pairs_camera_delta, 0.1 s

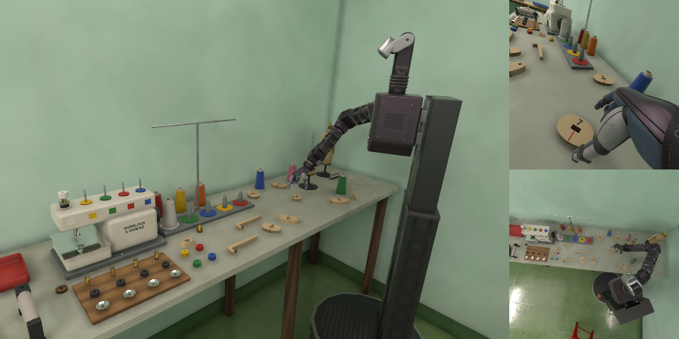R 219 93 1623, -8 99 -9, -100 -8 3, 50, tips 13 -3 104, 13 82 105, 5 36 61, -8 34 53, -18 32 49. Base. Camera 625, 5 -95 -30

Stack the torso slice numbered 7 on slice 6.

position x=-1 y=+7 z=+0 rotation rx=-4.1 ry=-1.3 rz=+0.1 thumb thumb_x=-1 thumb_y=-1 thumb_z=+0 index index_x=+0 index_y=+0 index_z=+0 middle middle_x=+0 middle_y=+0 middle_z=+1 ring ring_x=+0 ring_y=+0 ring_z=+1 little little_x=+0 little_y=+0 little_z=+1 | base forward=+0 left=+0 turn_left=+0.0
